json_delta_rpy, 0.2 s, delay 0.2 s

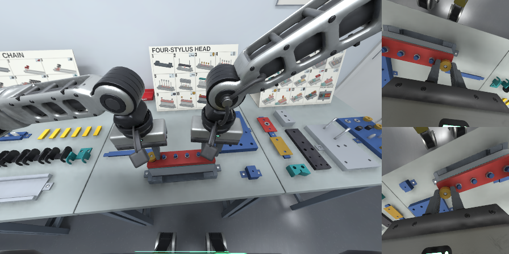R 315 -57 985, 1 0 -100, 8 100 0, 25. L 301 113 986, 0 0 -100, -12 99 0, 25. Base. Head 0 48. Camera 119 0 1310, 67 0 -74, 0 -100 0

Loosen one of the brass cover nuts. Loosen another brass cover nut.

{"right": {"rotation": {"roll": 0.0, "pitch": -0.2, "yaw": 23.8}, "grip": 0.00}, "left": {"rotation": {"roll": 0.0, "pitch": 0.0, "yaw": 23.6}, "grip": 0.00}}
